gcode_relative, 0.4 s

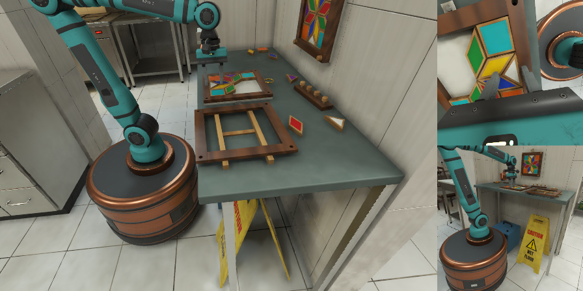R 437 -101 896, -1 -11 -99, -100 3 0, 48. Camera 396 -921 1232, 4 78 -63, 99 -10 -6

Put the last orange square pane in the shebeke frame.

G91 G1 X0.1 Y0.6 Z5.1 A0.0 B0.0 C0.0 S53.9
